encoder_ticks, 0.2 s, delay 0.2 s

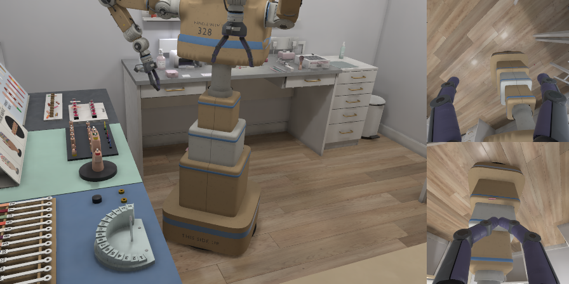R joints -22 102 -76 139 9 -16 -97, 5 -345 808, -3 37 -93, -100 -8 0, 0, tips 0 -6 146, 0 7 146. L joints 125 12 -103 92 -84 33 -102, 385 135 1087, 0 0 -100, 0 -100 0, 126, tips 0 75 146, 0 -74 147. Torso joints 513. Base. Camera 1756 442 1412, -87 -23 -43, -28 96 5
1796,3210,1183,3633,2147,1865,940,0,0,-6,146,0,7,146,3474,2183,872,3090,1097,2427,882,126,0,75,146,0,-74,147,513,0,0,2048

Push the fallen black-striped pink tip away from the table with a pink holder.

1797,3210,1183,3633,2146,1864,941,32,0,-33,154,0,34,153,3474,2184,872,3090,1097,2427,882,126,0,75,146,0,-74,147,513,0,0,2049
